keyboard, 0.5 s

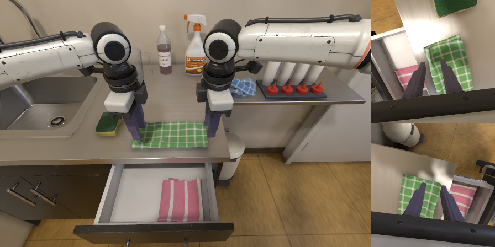R 74 379 350, 1 100 8, 9 8 -99, 35. L -139 384 343, 0 100 5, 11 -5 99, 35. Base. Head 0 46. Camera 1371, 0 72 70, 100 0 0

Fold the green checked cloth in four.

R> d47 r18 w35 i5 q15 l3 L> d14 r3 w12 k1 e16 z5
